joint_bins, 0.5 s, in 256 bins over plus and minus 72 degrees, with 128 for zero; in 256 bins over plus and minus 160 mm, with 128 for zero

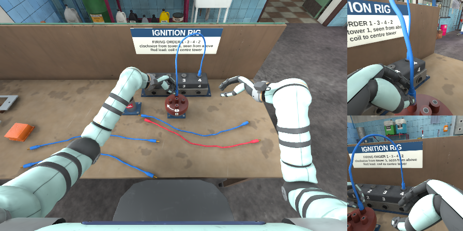R joints 17 26 5 122 77 -89 74, 477 -186 197, 10 75 -65, 99 -13 0, 22, tips 13 22 104, 18 56 106, 3 57 105. L joints 41 15 -19 83 78 -74 41, 544 -6 119, -23 -65 -73, -93 37 -3, 0, tips 12 -33 104, 22 -52 107, 4 -40 101. Torso joints 271. Base. Head 0 52. Camera 116 0 585, 54 0 -84, 0 -100 0

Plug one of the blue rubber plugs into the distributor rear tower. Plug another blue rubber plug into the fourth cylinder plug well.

126 143 130 137 131 116 126 86 128 127 128 128 129 128 128 129 128 129 131 129 129 131 126 128 21 126 146 134 132 112 133 128 125 128 128 128 128 128 128 128
